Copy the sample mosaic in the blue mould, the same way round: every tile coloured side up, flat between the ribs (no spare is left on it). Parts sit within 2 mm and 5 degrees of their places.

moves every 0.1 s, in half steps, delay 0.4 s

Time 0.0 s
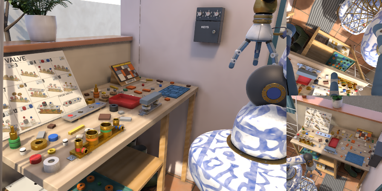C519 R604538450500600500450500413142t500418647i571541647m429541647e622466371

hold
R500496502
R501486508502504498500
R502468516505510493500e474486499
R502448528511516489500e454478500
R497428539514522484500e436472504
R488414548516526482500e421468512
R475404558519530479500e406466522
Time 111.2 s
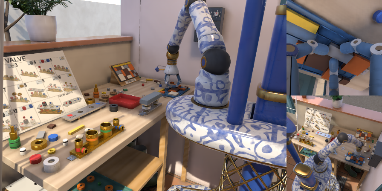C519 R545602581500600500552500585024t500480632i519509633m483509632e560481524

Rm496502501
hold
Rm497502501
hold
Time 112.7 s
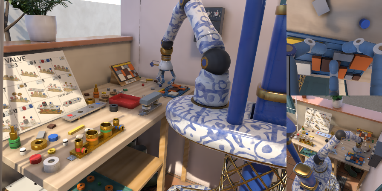C519 R533595581500600500582500558033t500476632i522512633m478512633e551480521

R484516500500512500500
hold
hold
hold
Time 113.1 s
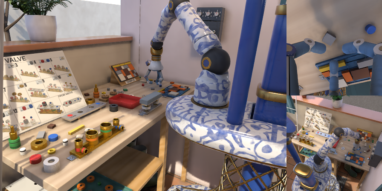C519 R519597581500600500600500507034t500475632i521512632m478512633e539484519

R498514502500496500500
R496526503500492500500
R496528503
R500522500
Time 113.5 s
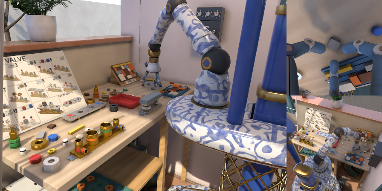C519 R517599581500600500600500502033t500475632i521512632m479512633e537486520

R502512500e507506507
hold
R500500500
hold
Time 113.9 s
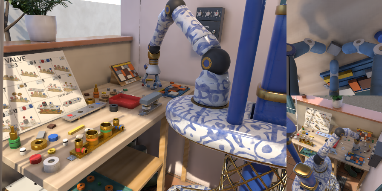C519 R516603582500600500600500505033t500475632i521512632m479512633e537489521

hold
hold
Rt500506500i495497500m505497500
Rt500511500i491495500m509495500
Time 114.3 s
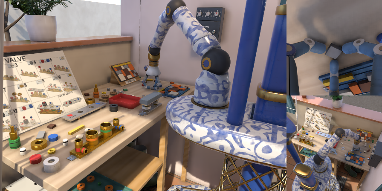C519 R517605582500600500600500505033t500475632i521512632m479512633e537489522

Rt500502499i498499499m503499498
Rt500501499i497498498m504498497
Ri497498496
Rt500503499i495498498m505497498
Ri495498498m505498498
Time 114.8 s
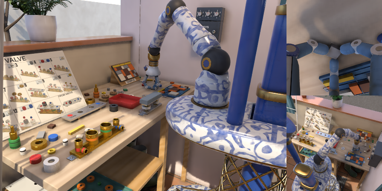C519 R517605582500600500600500505023t500482633i517510633m483510634e537489522

hold
hold
R502482500
R506464501
R529450504500508500500
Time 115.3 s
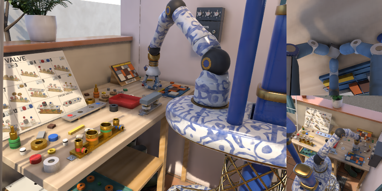C519 R517605582500600500600500505023t500481632i518509632m483509632e537489522

R556448509500518500500
R589458515500532500500
R613474519500542500500
R628488522500550500500
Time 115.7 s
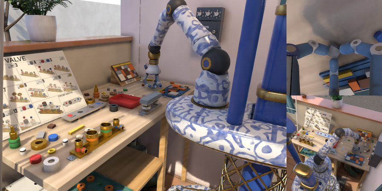C519 R517601582500600500600500505023t500481632i518509632m483509632e538487521

R628500520498552500500
R621510518498548500500
R609518518500538498500
R578528514500524498500
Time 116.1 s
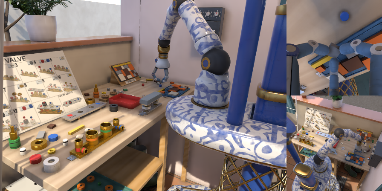C519 R534593585500600501599500484023t500481632i518509632m483509632e546481519

R545532508500512500500i494499497
R521522503
hold
Rm506498497
